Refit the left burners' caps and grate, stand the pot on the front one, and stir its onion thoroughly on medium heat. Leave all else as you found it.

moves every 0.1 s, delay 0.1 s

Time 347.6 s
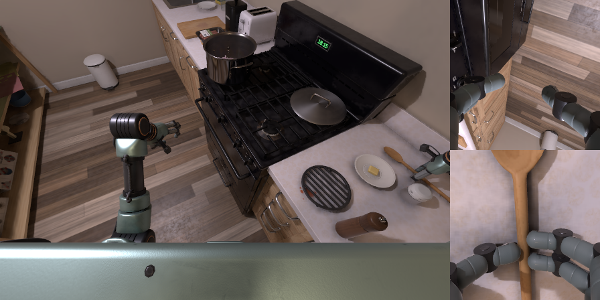C558 R691658320518598509587480546006t500487630i512510630m488510631e623584261 L442633349508587549422536449052t500526645i512472646m488443647e437627254 E500557

R499500499
R499500499
R498500499
R498500499
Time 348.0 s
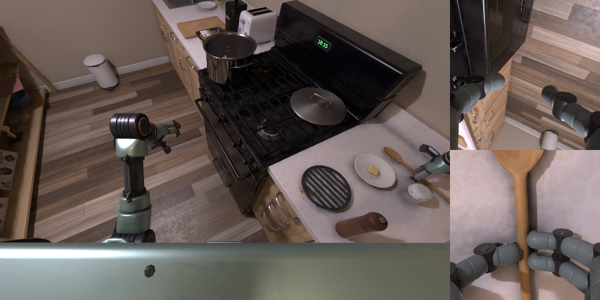C558 R691658320518598509587480546006t500487630i512510630m488510631e623584262 L442633349508587549422536449052t500526645i512472646m488443647e437627254 E500557

hold
R499498499
hold
hold
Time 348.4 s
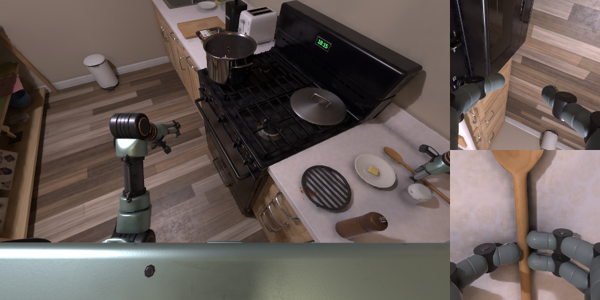C558 R691658320518598509587480546006t500487630i512510630m488510631e623584262 L442633349508587549422536449052t500526645i512472646m488443647e437627254 E500557

hold
R498498498
hold
Rt500505497i500495498m500496498
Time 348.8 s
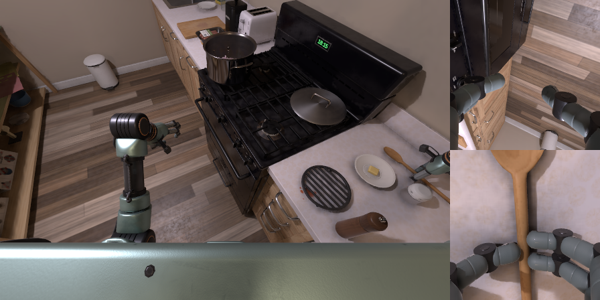C558 R691658320518598509587480546006t500487630i512510630m488510631e623584262 L442633349508587549422536449052t500526645i512472646m488443647e437627254 E500557

Rt500502499i500498499m500498499
R499497499t500499500i500501500m500501500
Rt500498500i500502500m500502500
R499497498t500496500i500504500m500504500
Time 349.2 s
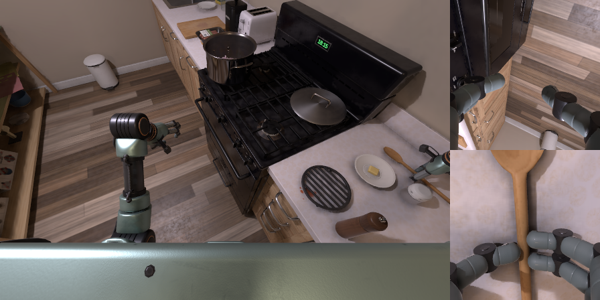C558 R691658320518598509587480546006t500487630i512510630m488510631e623584262 L442633349508587549422536449052t500526645i512472646m488443647e437627254 E500557

R499497498t500494500i500507500m500507500
R499496498t500494500i500508500m500508500
R498492499
R498487499
